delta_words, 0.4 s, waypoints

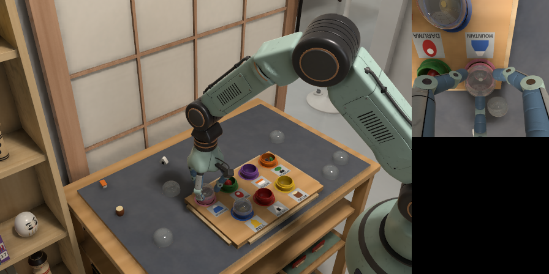R -1 796 867, 0 100 0, -99 0 -17, 45, tips 0 -30 146, 26 15 146, -28 16 146. Base. Camera 861, 0 58 81, 100 0 0

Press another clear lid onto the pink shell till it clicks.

R right 1 down 6 open 2t500499500i501501500m499501500
